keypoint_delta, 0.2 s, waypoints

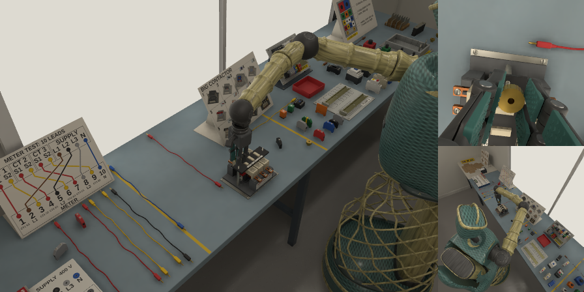R 76 1134 1192, -1 100 0, -61 -1 80, 24. Base. Camera 1298, 0 67 74, 100 0 0

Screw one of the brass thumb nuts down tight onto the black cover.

R503507498497500502503500495 B500500500
